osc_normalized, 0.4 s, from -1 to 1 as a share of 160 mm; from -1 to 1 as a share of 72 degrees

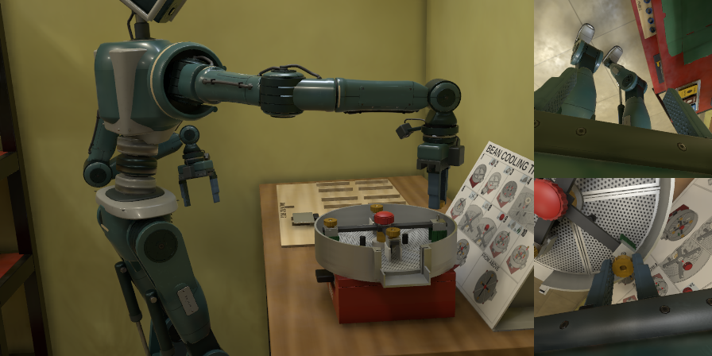R 350 -703 201, -1 1 -100, 92 38 -1, 25. L 227 156 37, 0 -24 -97, 44 -87 22, 110. Base. Camera -527 -1516 549, 50 83 -24, 85 -52 -5

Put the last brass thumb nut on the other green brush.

[-0.002, -0.004, -0.015, 0.000, 0.000, 0.000, 0.74, 0.000, 0.000, 0.000, 0.000, 0.000, 0.000, -1.00, 0.000, 0.000, 0.000]
